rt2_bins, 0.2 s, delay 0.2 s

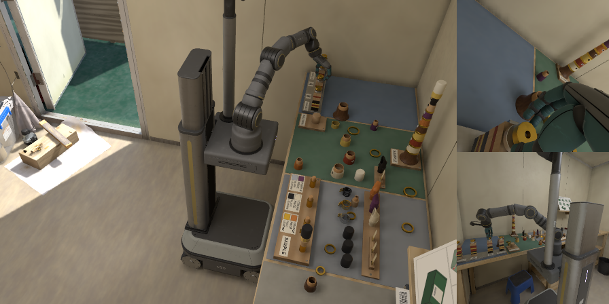R 334 454 142, 0 0 -100, 90 -43 0, 31, tips 11 14 105, 20 58 105, 5 57 106. Base. Camera 312 -1332 1318, -17 69 -70, 97 25 1

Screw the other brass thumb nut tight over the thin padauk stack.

0 134 130 127 128 128 156 141 128 129 129 128 129 128 128 128 128 128 128 128
